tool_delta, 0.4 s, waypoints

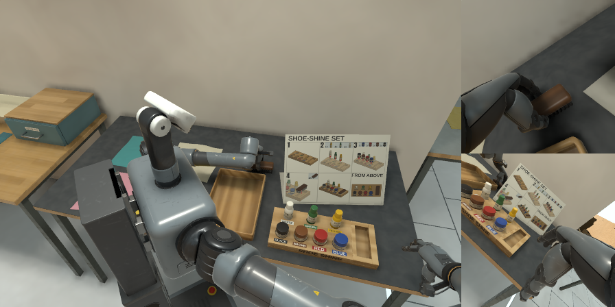R 511 819 410, 1 98 17, 7 -17 98, 96, tips 17 -13 122, 29 106 123, 6 107 125, -18 107 121. L 105 953 1010, 9 100 -2, -18 -1 -98, 41, tips 17 -19 123, 26 -77 125, 6 -76 125, -13 -40 63. Base. Camera 994, -2 66 75, 100 3 0

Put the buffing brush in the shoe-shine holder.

Rt500500500r500500500 L500500494500500500485t501481496i499510498m500510497r500499496 B500500500
